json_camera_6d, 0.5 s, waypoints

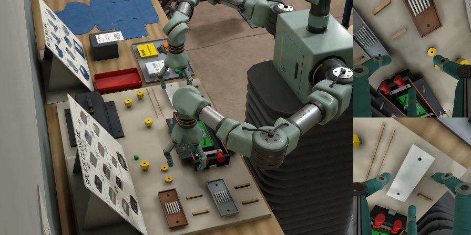R 3 -132 2106, 2 78 62, 96 -18 19, 90, tips 0 -53 147, 46 27 147, -46 27 146. L 34 133 1717, 2 78 62, -96 18 -19, 90, tips 0 53 147, 46 -27 146, -46 -26 147. Base. Camera 1291, -2 -78 -62
{"right": {"position": [0.003, -0.132, 2.106], "rotation": [-0.262, -0.596, 0.759, 0.965, -0.182, 0.190], "gripper": 0.090, "thumb": [0.000, -0.053, 0.147], "index": [0.046, 0.027, 0.147], "middle": [-0.046, 0.027, 0.146]}, "left": {"position": [0.034, 0.133, 1.717], "rotation": [0.262, 0.598, -0.758, -0.965, 0.177, -0.195], "gripper": 0.090, "thumb": [0.000, 0.053, 0.147], "index": [0.046, -0.027, 0.146], "middle": [-0.046, -0.026, 0.147]}, "base": [0.000, 0.000, 0.000]}

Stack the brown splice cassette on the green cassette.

{"right": {"position": [0.003, -0.131, 2.106], "rotation": [-0.262, -0.597, 0.759, 0.965, -0.182, 0.190], "gripper": 0.091, "thumb": [0.000, -0.053, 0.147], "index": [0.046, 0.027, 0.147], "middle": [-0.047, 0.027, 0.146]}, "left": {"position": [-0.002, 0.241, 1.645], "rotation": [0.263, 0.597, -0.758, -0.965, 0.183, -0.190], "gripper": 0.090, "thumb": [0.000, 0.053, 0.147], "index": [0.046, -0.027, 0.146], "middle": [-0.046, -0.026, 0.147]}, "base": [0.000, 0.000, 0.000]}
